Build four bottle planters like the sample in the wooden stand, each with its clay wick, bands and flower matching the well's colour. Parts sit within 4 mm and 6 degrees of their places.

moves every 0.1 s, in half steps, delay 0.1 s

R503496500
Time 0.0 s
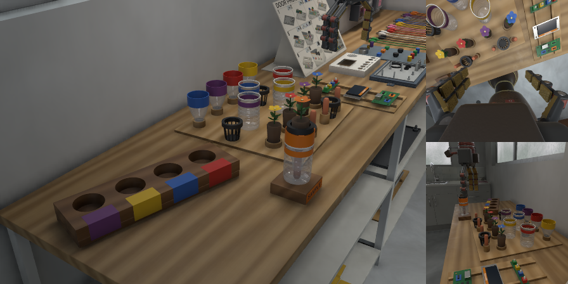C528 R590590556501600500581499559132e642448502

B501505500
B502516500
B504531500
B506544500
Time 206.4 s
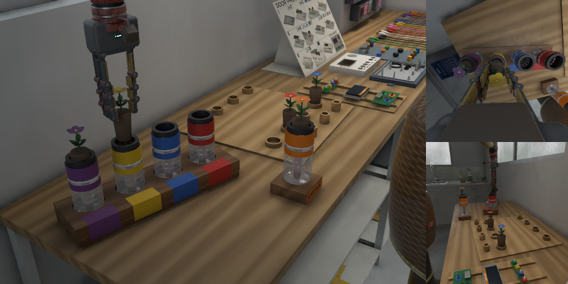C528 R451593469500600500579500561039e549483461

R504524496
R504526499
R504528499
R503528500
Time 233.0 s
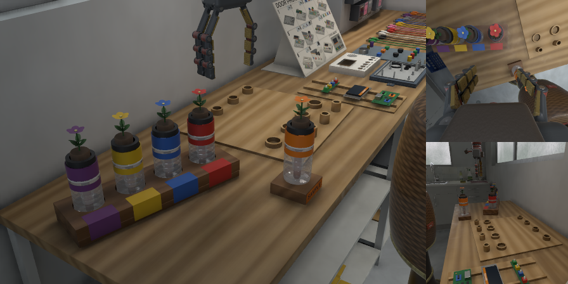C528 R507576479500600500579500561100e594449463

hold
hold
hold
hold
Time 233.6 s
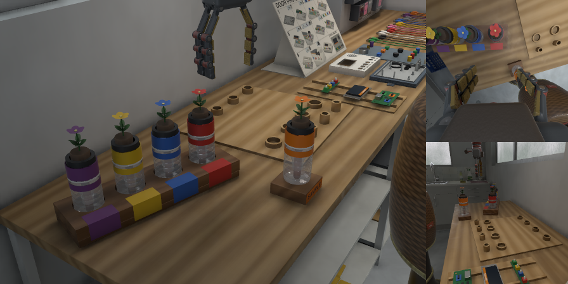C528 R507576479500600500579500561100e594449463

done
